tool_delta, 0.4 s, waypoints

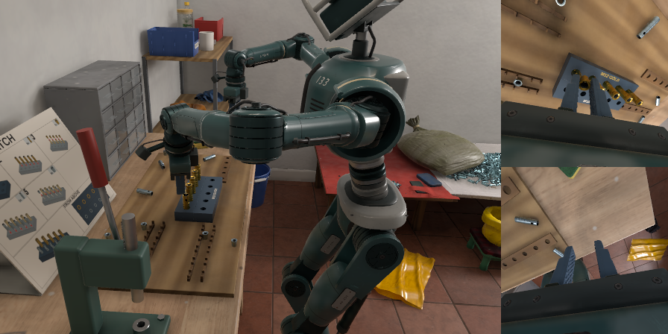R -45 465 1410, 0 100 0, 31 0 95, 32. L -167 490 921, -6 96 28, -20 -28 94, 17. Base. Camera 598, 1 42 91, 100 -3 0

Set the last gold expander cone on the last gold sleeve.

R500500500 L488496507487497511483 B500500500
